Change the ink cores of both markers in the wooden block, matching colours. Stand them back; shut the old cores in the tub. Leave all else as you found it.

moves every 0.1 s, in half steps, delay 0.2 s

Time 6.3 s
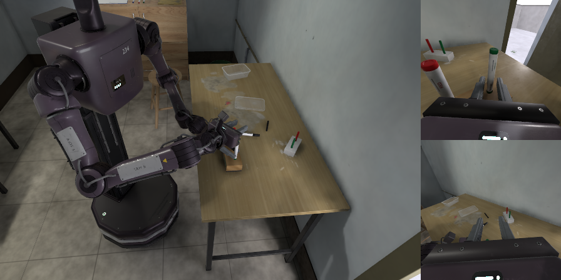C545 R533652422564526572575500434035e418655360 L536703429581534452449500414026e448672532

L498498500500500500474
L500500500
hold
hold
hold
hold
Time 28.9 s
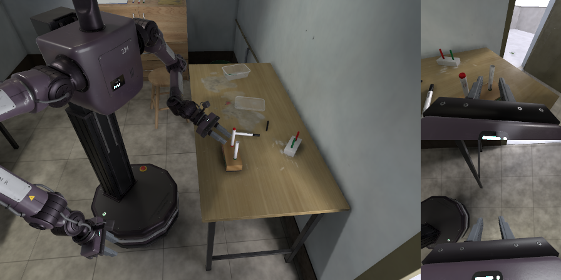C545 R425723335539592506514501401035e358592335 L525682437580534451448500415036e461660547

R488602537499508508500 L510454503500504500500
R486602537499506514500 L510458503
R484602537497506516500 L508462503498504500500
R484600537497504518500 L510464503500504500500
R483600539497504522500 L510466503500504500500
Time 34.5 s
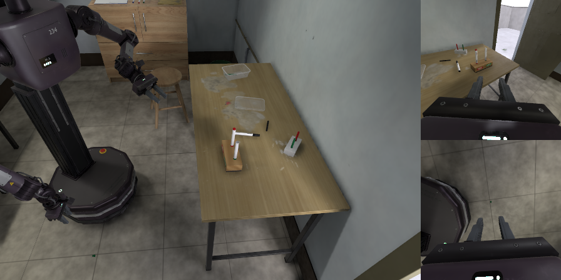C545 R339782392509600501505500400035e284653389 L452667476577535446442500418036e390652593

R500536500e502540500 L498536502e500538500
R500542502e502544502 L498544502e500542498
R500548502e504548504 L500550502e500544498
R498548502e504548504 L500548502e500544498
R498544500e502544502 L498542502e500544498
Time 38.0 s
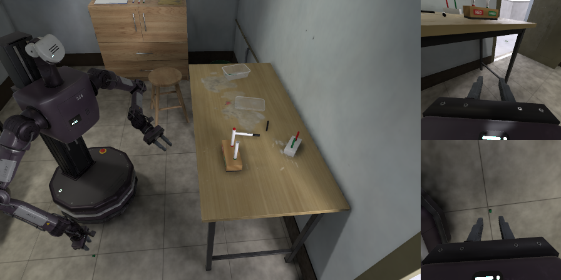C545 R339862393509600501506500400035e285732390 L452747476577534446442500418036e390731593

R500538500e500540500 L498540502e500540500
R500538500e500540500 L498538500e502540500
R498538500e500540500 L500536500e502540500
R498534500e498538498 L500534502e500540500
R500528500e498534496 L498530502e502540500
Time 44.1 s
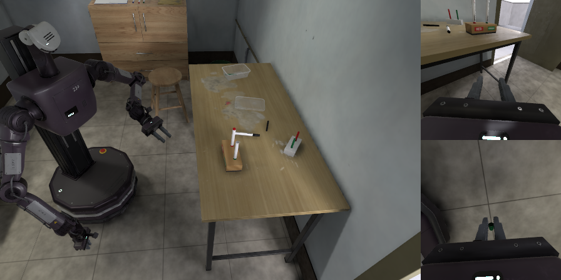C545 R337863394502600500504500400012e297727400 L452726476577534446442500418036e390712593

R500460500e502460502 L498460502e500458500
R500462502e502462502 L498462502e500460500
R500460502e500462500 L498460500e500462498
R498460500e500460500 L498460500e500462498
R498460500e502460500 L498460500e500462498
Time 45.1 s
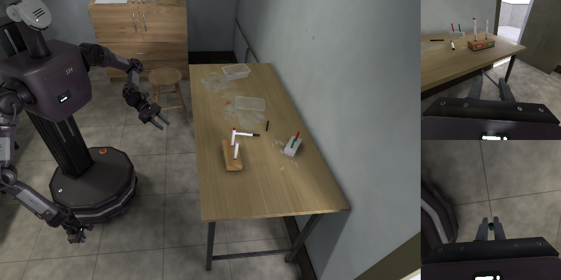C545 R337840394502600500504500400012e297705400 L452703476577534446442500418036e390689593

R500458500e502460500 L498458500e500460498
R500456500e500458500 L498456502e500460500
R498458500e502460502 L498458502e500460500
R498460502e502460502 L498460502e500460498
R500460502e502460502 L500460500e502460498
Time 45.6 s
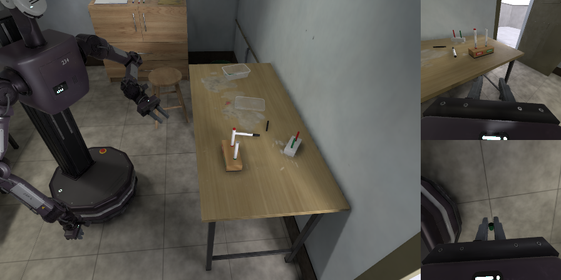C545 R338829394502600500504500400012e297694400 L452692476577534446442500418036e390678593

R500456500e500458500 L500456500e502460498
R500456500e500458498 L498456502e500458500
R498460500e502460500 L496460502e500460500
R500460500e502462502 L498460500e500462498
R500458500e502460500 L500458500e500462498
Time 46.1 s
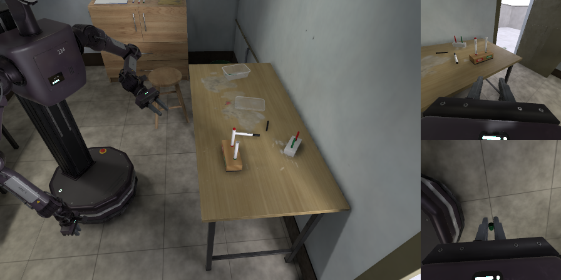C545 R337818394502600500504500400012e297682400 L452681476577534446442500418036e390667593

R500458502e502460500 L498458502e500460498
R500460500e502460502 L498460502e500460500
R500460500e502462502 L498460502e500460498
R500464500e504464504 L498464500e500462498
R498470502e511466507 L498470500e498464498
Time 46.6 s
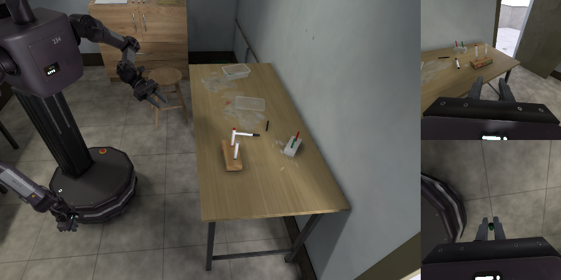C545 R338806394502600500504500400012e297672400 L452669476577534446442500418036e390656593

R498476502e511472507 L498476502e498470498
R500482500e504482504 L498482502e500482498
R500488500e500490500 L498488500e500492498
hold
hold
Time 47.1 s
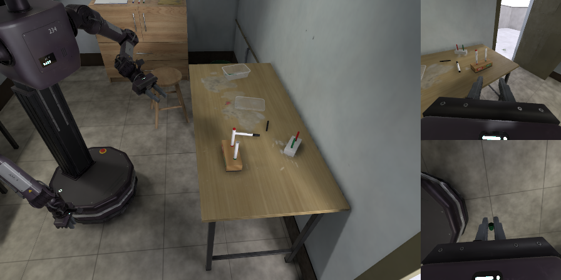C545 R338801394502600500504500400012e299665401 L452664476577535446442500418036e390649593

hold
L498496502 B502500500
B508500500
B517500500
B525500500
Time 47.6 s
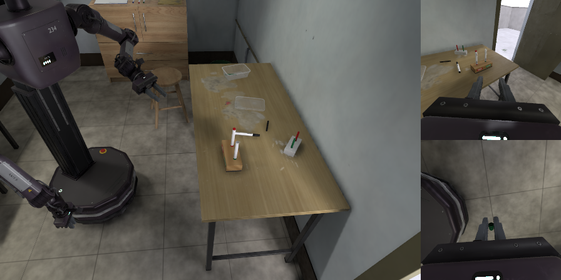C545 R338800393502600500504500400012e300665401 L453663476577534446442500418036e391649592

B533500500
B539499500
R500498500 B545499500
B549499499
B553500499
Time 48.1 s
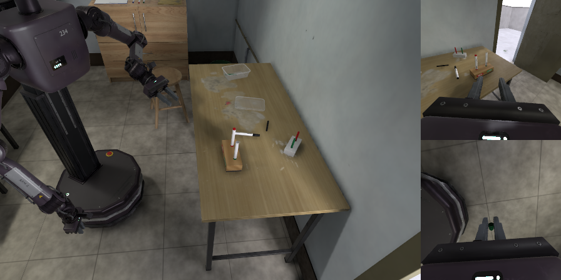C545 R356800385502600500504500400012e317665392 L470663467577534446442500418036e408649584

B556500500
B558500500
B558499500
B557499500
B555499500
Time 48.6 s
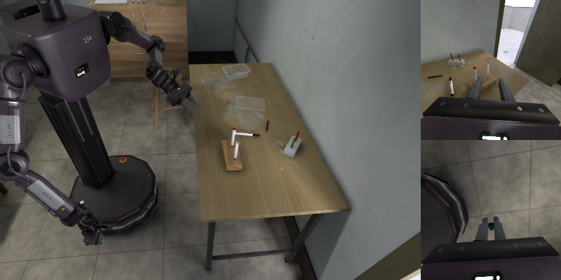C545 R383800371502600500504500400012e344665379 L498663454576535446442500419036e436649570

B551500499
B546500499
B541500500
B535499500
B528499500
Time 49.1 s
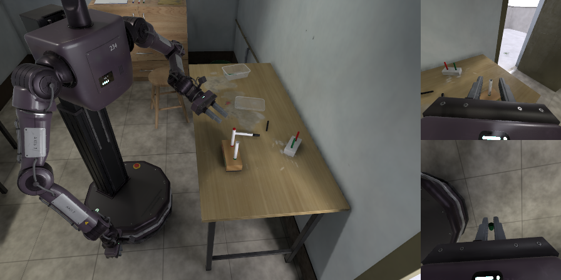C545 R407800359502600500504500400012e368665367 L522663441576535446442500419036e460649558

B521500500
B513500500
hold
hold
R500494502 L496498502 B500500500
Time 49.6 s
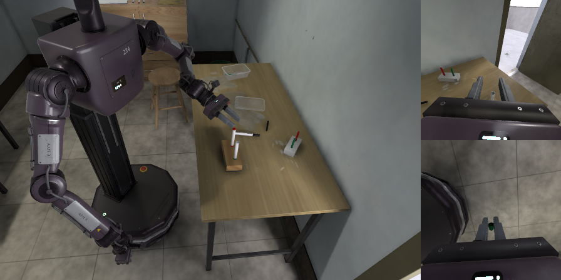C545 R416800355502600500504500400012e377665362 L531663437576535446442500419036e469649554

R508476505502498496500 L506502502500498500500
R517452511502496494500 L518504503500498502500
R523428517503494490500 L524504506502496502500
R528412522505492488500 L527504510502496502500
R528404524505492488500 L527504510502496504500
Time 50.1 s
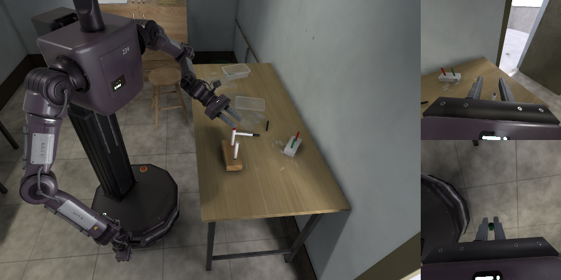C545 R420790357507600502506501400012e370659356 L534664438577536447443500418036e470649553

R532402526505492486500 L529506510502494504500
R532402524505492486500 L531506510502494504500
R532402524505492488500 L529506508502496504500
R534400526505492486500 L529506510502496502500
R534402528505492486500 L529506510500494502500
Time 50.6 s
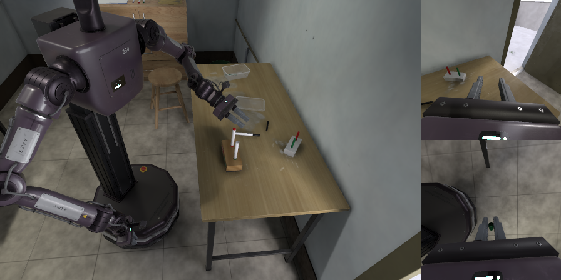C545 R428764363519598507514504401012e361644346 L543666440578539452447500415036e471649552

R536402528505492486500 L531506512500494504500
R538404528507490486500 L531508512502494504500
R542406529507490484500 L533510512502494504500
R544408533505492484500 L535510512502494504500
R546408535505492484500 L535510512502494504500
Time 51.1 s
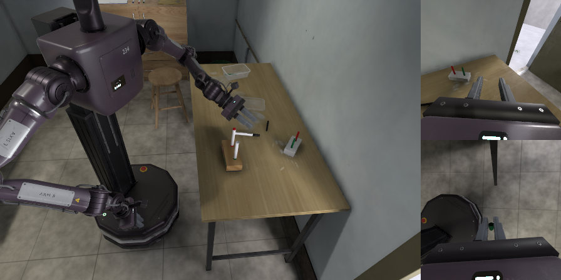C545 R439737370531594514523506403012e358629339 L552668442579542457452500412036e473650550

R550412535505490484500 L535512514502494504500
R557414536507490482500 L537514514502494504500
R557418540507492482500 L539514513502494504500
R561422542505492482500 L539516513502494504500
R565426544505490482500 L539518515500494504497
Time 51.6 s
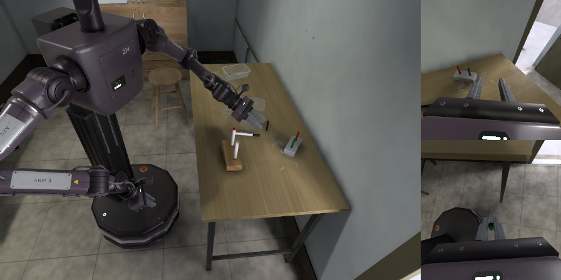C545 R453713380545587521532507406012e359622336 L562672445580546462457500410036e475652546

R571430545507490482500 L541520517500492506497
R573436549507490480500e529556512 L541522517502492506500
R578442551507492480500 L543522517502494504500e508512475
R580448551507492480500 L543524517502494504500
R582454553507492480500 L543526517502492504500
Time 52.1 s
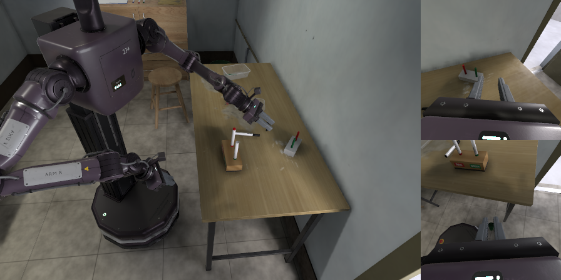C545 R476694394559575531542505409012e366635338 L575679450580551469464500407033e477654541

R584460553507492480500 L543526517502492506500
R584462555507492480500 L545530517502492506500
R584462555507492480500 L551532517500492504497
R580464551507492480500 L557536512500494504500
R569468544505494482500 L559538508500494504500
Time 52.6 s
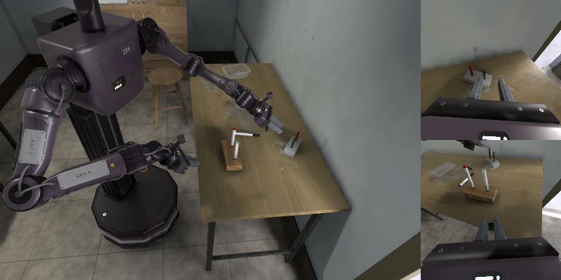C545 R499683409569560541550502413012e383651345 L590688454580555475471500404033e482655534

R544478529503496488500 L546532503
R519490515 L532522498
R504494504 L514508497502500500500
L502500498
hold
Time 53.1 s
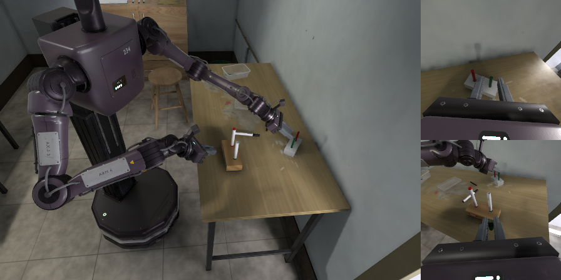C545 R508679415571555544552500415012e392655350 L600695455579557478473500404030e487654525

hold
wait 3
R496498500 L496498498
hold
hold
L498496500
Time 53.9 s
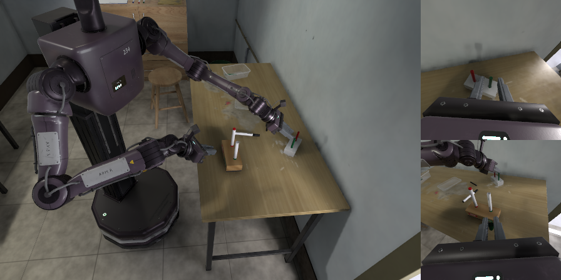C545 R508679414572555544552500415012e392655349 L599695454579557478473500404030e487654525

hold
L500498500500500500497
L508506497
L516512495
R498500498 L520516493
L522518493500500500493
L518516495
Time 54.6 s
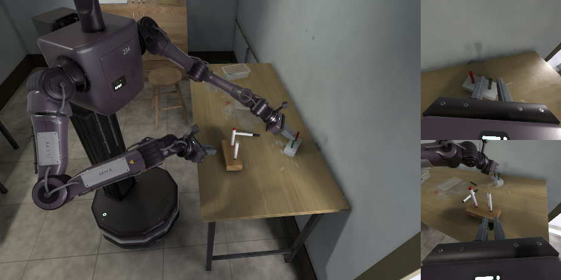C545 R508680414572555544552500415012e392655349 L603698453579557478473500404027e488654521

L514510497
L506506498
hold
hold
L498498502500500498487
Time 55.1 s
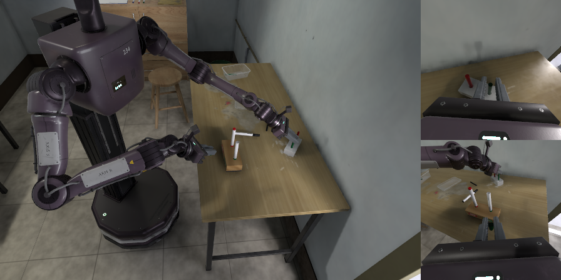C545 R508680414572555544552500415012e392655349 L606701452579557478473500404020e490653517

hold
hold
L498498500
hold
hold
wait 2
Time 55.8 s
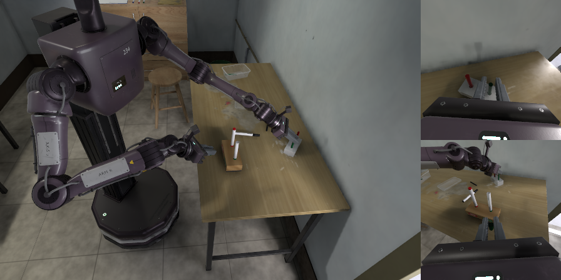C545 R508680414571555544552500415012e392655349 L607701452579557478473500404009e490653517

hold
hold
L498498500500500500497
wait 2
L498474500
L496450500
L492436499e501496508
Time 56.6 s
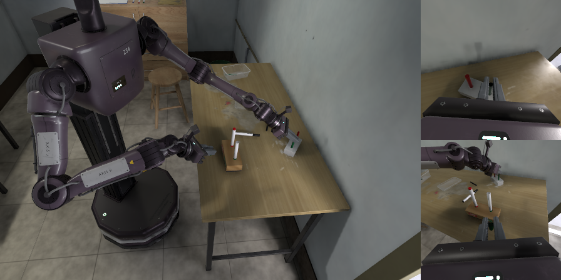C545 R508680414571555544552500415012e392655349 L607699452579557478473500404008e490653517

L482432495500502500500
L465432488500508500500
L451434481500512500500
L434436474500516500500
L422434471500518500500
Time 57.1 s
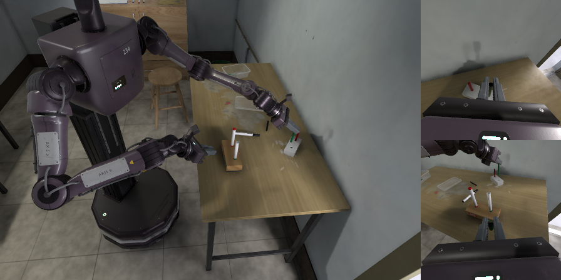C545 R508680414571555544552500415012e392655349 L600682450578557474468500405008e489652524

L412438470500520502500
L408442466500520502500e483512511
R498498500 L408448466500522500500e482516505
L403454464500522500500
L400462467500522500500
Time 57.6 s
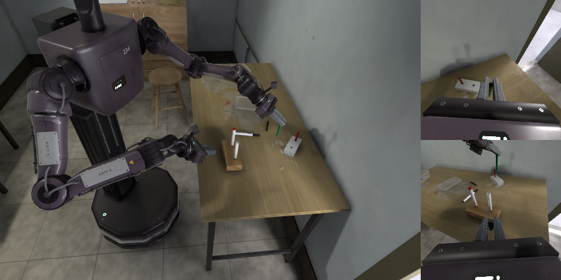C545 R508680414571555544552500415012e392655349 L576665441572557460451500413008e484655530

L398468467500524502500
L394476467500524502500
L393486465500524502500e484514499
L404502470500522500500e478514503
L418514475500520500500e477514510
